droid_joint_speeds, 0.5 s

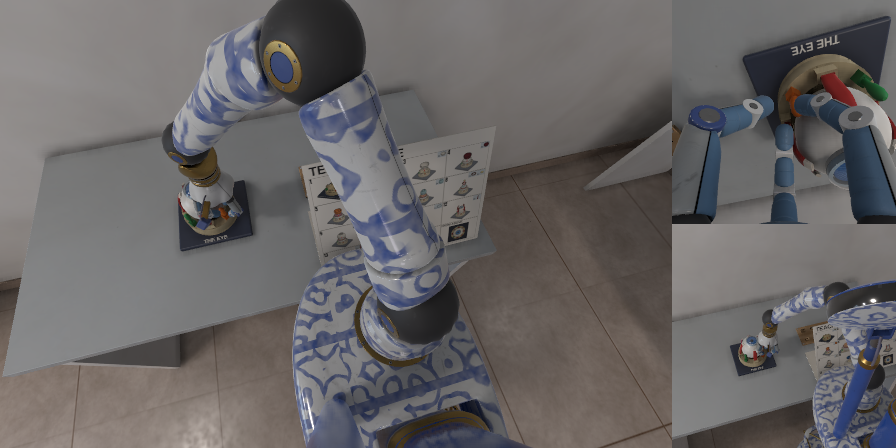R joints -19 35 27 108 -25 37 15, 419 302 107, 7 7 -100, 70 71 9, 23, tips 0 -19 147, 17 9 147, -17 10 146. Torso joints 578. Base. Head -15 64. Camera 0 135 761, 42 -11 -90, -26 -97 0

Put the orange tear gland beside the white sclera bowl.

[0.43, -0.23, 0.14, -0.20, 0.25, 0.49, -0.51, 0.84, 0.000, 0.000, 0.000, 0.000, 0.000, 0.000, 0.000, -0.001, 0.002, 0.000, 0.000, 0.000, 0.000, 0.00, 0.00]
